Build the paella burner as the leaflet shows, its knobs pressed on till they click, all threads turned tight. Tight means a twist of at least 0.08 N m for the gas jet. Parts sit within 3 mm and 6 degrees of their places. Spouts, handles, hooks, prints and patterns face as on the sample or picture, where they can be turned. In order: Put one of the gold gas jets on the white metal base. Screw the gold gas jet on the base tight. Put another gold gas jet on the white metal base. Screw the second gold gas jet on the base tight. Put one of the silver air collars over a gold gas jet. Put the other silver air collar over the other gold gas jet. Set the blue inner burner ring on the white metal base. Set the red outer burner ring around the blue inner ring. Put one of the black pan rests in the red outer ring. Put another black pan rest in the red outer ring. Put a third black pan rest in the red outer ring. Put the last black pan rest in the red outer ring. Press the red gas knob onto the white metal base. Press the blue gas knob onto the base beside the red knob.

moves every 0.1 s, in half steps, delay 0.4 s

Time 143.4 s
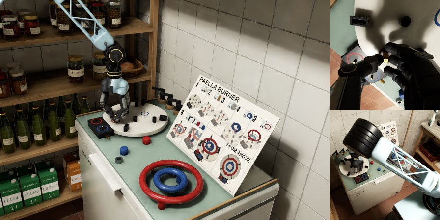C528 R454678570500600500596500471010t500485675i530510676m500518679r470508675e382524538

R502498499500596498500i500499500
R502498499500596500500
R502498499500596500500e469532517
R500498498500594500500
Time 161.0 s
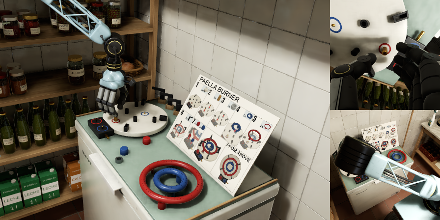C528 R454670570500600500445500417065t500456681i530550683m500544683r470550683e368529542

Ri500513490r500512490
Ri500509493
R502494500t500501499m500497500
R502482500500498500500t500506500m500494500
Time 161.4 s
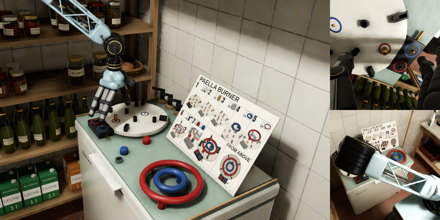C528 R454670570500600500445500417152t500412678i530615664m500589679r470616664e368529542

R506460501500496500500t500509500i500501499m500491500r500501499
R508436500500494500500t500510499m500490499e490468483
R512412501500492500500t500509499m500490499e487458476
R514394503500490500500t500508499m500490499e488450471
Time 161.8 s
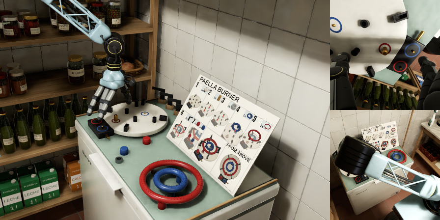C528 R455669570500600500445499416151t500411677i530624658m500586679r470624657e368528542

R516384504500490502500t500507500m500490500e492446465
R516382504500490502500t500506500m500490500e494446464
R519386505500486502500t500507500m500489500e500450465
R523392507500482502500t500508500m500489500e507456469
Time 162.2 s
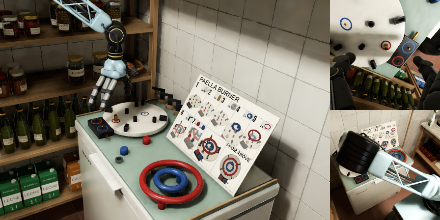C528 R457653570500600500450500413126t500423676i530625657m500573678r470624657e366520537

R538410511500472502500t500508499m500489500
R560434516500460502500t500508499m500489500
R583462522501444502500t500508500m500489500
R602482528503430505500t500509500m500489500
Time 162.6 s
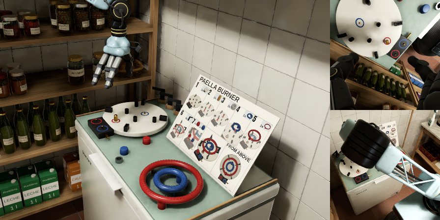C528 R460630571499600500458500409105t500431676i530625657m500560678r470624657e366510530

R612494530503420505500t500510500m500488500
R616500531505418503500t500510500m500488500e619542501
R615502533505418503500t500509500m500488500
R614502533505418503500t500510500m500489500
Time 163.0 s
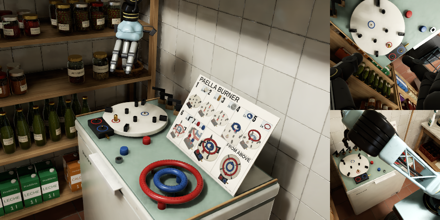C528 R475620576497600500494499400083t500440676i530625657m500546678r470624657e381509528

R614502533507420504500t500511500m500489500
R608502530509424504500t500511500m500490500
R600504528510430502500t500512500m500495500
R587512524508438502500t500512500m500496500
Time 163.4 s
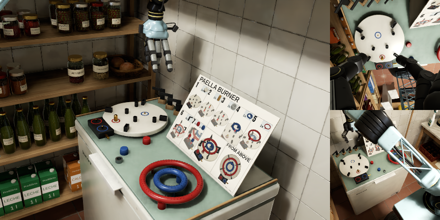C528 R498620582494600499549502413058t500451676i530625657m500532678r470624657e405519528

R577522522506444501500t500512500
R565544519506454501500t500512500
R554568517506462501500t500504499i500499501m500492498r500499501
R536594513506474501500t500501500i500501500m500499500r500501500
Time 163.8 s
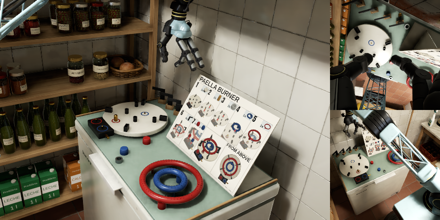C528 R518620588492600500585507447036t500464676i530625657m500523678r470624657e428534524

R524610510504482501500t500502500
R517618506502488500500t500505499i500499501m500496499r500499501
R515620506502490500500t500514495i500495504m500481492r500494505
R515612506502490499500t500501500i500500499m500502500r500499500
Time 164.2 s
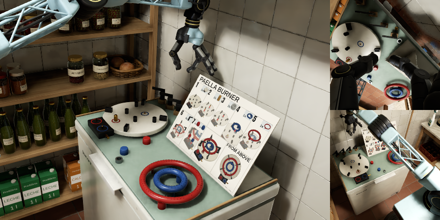C528 R530635591490600501596509474023t500472676i530625656m500519677r470625656e443553521

R514598503502492499500t500499502i500503497r500502498
R509572504502494499500i500505496m500512504
R508550502502496500500t500498501r500502499
R504524501i500504496m500502501
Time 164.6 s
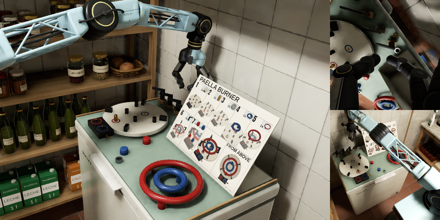C528 R532655592490599501598510481006t500480673i530619662m500509674r470621660e449570521

Ri500502498
R500498502
hold
hold
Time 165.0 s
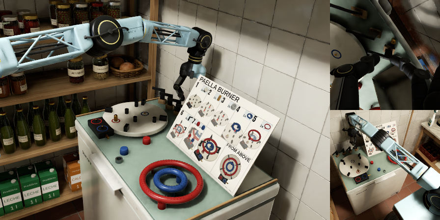C528 R534667592490599501598510485021t500476676i530624658m500521678r470625656e452581519

R503496503501502496500
R507492506504504491500e474458523
R512498511506506485500
R516512512508510481500
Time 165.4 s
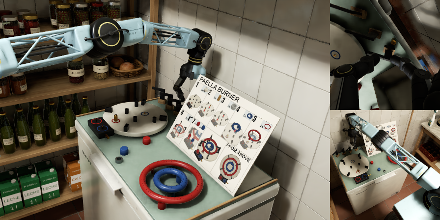C528 R534667593490599501598510485022t500476676i530625657m500522678r470625657e452581519

R518530512508510481500
R515540508506508483500
R509540506505506487500
R505530503
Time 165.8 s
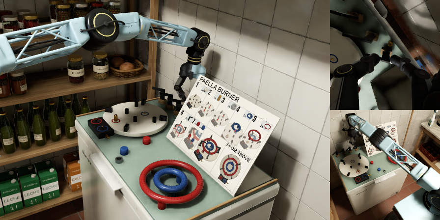C528 R536667595498600505598503481022t500476676i530625657m500522678r470625657e447573523

R504516501
R502506500500500498500
hold
hold
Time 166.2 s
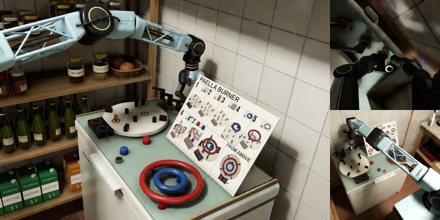C528 R538674596507599509597495476022t500476676i530625657m500522678r470625657e443571526

hold
R500504500
R498508500
R498520500
